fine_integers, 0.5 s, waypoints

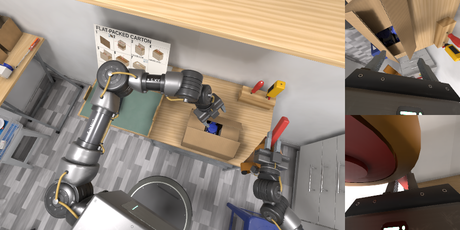R 609 -240 314, 97 23 -4, -23 97 3, 22. L 583 -10 259, 14 -45 -88, 90 -31 30, 86. Base. Camera 256 17 1046, 29 17 -94, 51 -86 1
60878,-23966,31356,-1633,16079,2029,2183,58286,-993,25851,22185,14755,-1840,8560,0,0,0

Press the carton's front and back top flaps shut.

60235,-24767,32698,-981,12351,2198,0,56667,877,23962,19648,18585,-3187,8560,-21,-3,-1
